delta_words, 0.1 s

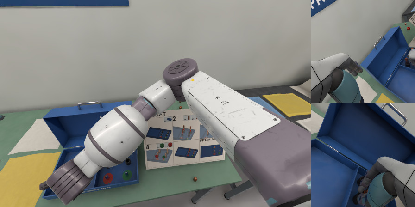R -248 584 230, 5 100 7, -7 -7 99, 4, tips 21 45 153, 30 66 154, 5 72 155. L -553 292 196, -1 100 1, -28 1 -96, 119, tips 22 14 152, 30 -130 154, 6 -130 154. Base. Head -10 42. Camera 649, 0 67 74, 100 0 0

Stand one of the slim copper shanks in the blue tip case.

R right 0 open 1t500500500i500501500m500501500 L right 0 B500500500
